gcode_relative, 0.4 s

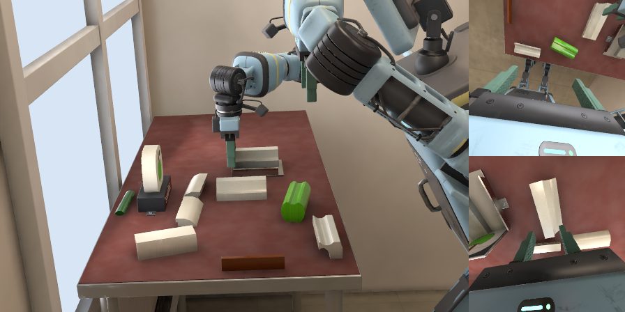R 546 -238 981, 1 1 -100, 0 100 1, 48. L 364 -38 1209, 0 0 -100, 0 -100 0, 110. Base. Camera 489 1311 1556, 3 -94 -34, -100 -1 -5

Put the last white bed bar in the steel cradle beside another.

T1 G91 G1 X-2.9 Y-0.7 Z-12.9
